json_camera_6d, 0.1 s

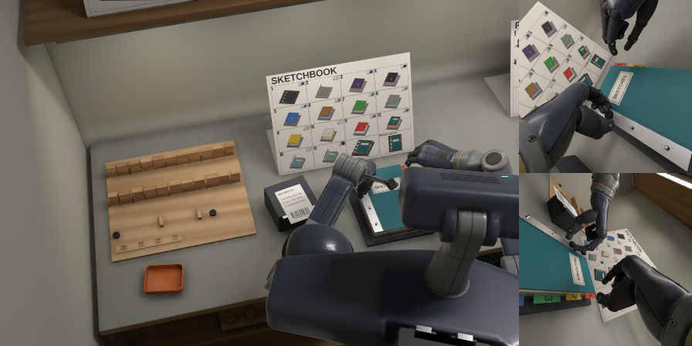R 430 -18 1707, -28 17 95, -87 -45 -17, 9, tips 15 30 124, 15 64 126, 6 44 74, -10 40 66, -21 39 60. L 288 47 1703, 5 63 77, -42 71 -56, 20, tips 14 -29 124, 24 -65 125, 6 -64 126, -10 -43 56, -22 -42 51. Base. Camera 1422, -4 -63 -77
{"right": {"position": [0.430, -0.018, 1.707], "rotation": [-0.399, 0.874, -0.277, -0.875, -0.453, -0.172], "gripper": 0.009, "thumb": [0.015, 0.030, 0.124], "index": [0.015, 0.064, 0.126], "middle": [0.006, 0.044, 0.074], "ring": [-0.010, 0.040, 0.066], "little": [-0.021, 0.039, 0.060]}, "left": {"position": [0.288, 0.047, 1.703], "rotation": [0.906, 0.298, -0.300, -0.420, 0.714, -0.560], "gripper": 0.020, "thumb": [0.014, -0.029, 0.124], "index": [0.024, -0.065, 0.125], "middle": [0.006, -0.064, 0.126], "ring": [-0.010, -0.043, 0.056], "little": [-0.022, -0.042, 0.051]}, "base": [0.000, 0.000, 0.000]}

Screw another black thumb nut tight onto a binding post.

{"right": {"position": [0.430, -0.018, 1.707], "rotation": [-0.399, 0.874, -0.277, -0.875, -0.453, -0.172], "gripper": 0.009, "thumb": [0.015, 0.030, 0.124], "index": [0.016, 0.064, 0.126], "middle": [0.006, 0.044, 0.074], "ring": [-0.010, 0.040, 0.066], "little": [-0.021, 0.039, 0.060]}, "left": {"position": [0.289, 0.047, 1.705], "rotation": [0.999, -0.006, -0.045, -0.024, 0.772, -0.635], "gripper": 0.020, "thumb": [0.014, -0.029, 0.124], "index": [0.024, -0.065, 0.125], "middle": [0.006, -0.064, 0.125], "ring": [-0.010, -0.042, 0.060], "little": [-0.022, -0.040, 0.053]}, "base": [0.000, 0.000, 0.000]}
